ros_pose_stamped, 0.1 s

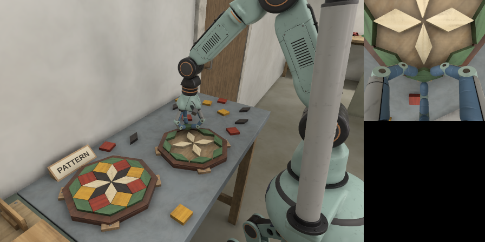R 398 108 40, 1 0 -100, 88 48 1, 31, tips 0 -23 132, 19 10 132, -23 13 133. Base. Camera -164 699 525, 62 -61 -49, -69 -72 3
pose: {position: {x: 0.3975, y: 0.1083, z: 0.0400}, orientation: {x: 0.512, y: 0.859, z: 0.002, w: 0.002}}
gripper: {position: 0.0315}
thumb: {thumb_x: 0.0000, thumb_y: -0.0231, thumb_z: 0.1319}
index: {index_x: 0.0194, index_y: 0.0105, index_z: 0.1324}
middle: {middle_x: -0.0227, middle_y: 0.0126, middle_z: 0.1328}
base: {forward: 0.0000, left: 0.0000, turn_left: 0.000}

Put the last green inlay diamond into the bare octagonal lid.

pose: {position: {x: 0.3975, y: 0.1083, z: 0.0380}, orientation: {x: 0.512, y: 0.859, z: 0.002, w: 0.002}}
gripper: {position: 0.0170}
thumb: {thumb_x: 0.0000, thumb_y: -0.0212, thumb_z: 0.1311}
index: {index_x: 0.0147, index_y: 0.0110, index_z: 0.1304}
middle: {middle_x: -0.0170, middle_y: 0.0099, middle_z: 0.1300}
base: {forward: 0.0000, left: 0.0001, turn_left: 0.000}
